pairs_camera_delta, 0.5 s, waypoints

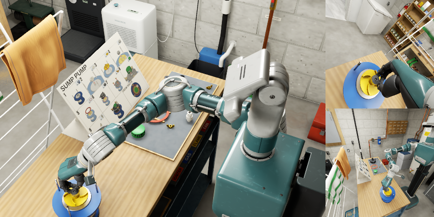R -285 258 1249, 1 71 71, -100 0 1, 2, tips 9 40 121, 23 63 126, 5 50 121, -10 43 56, -22 42 51. Base. Camera 1194, -1 -72 -70

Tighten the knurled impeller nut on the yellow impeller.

position x=+2 y=+4 z=-8 rotation rx=-0.3 ry=-0.4 rz=-0.6 grip=+8 thumb thumb_x=+6 thumb_y=-7 thumb_z=+2 index index_x=+1 index_y=-1 index_z=-1 middle middle_x=+0 middle_y=+11 middle_z=+4 ring ring_x=+0 ring_y=-1 ring_z=+3 little little_x=+0 little_y=+0 little_z=+2 | base forward=+0 left=+0 turn_left=+0.0
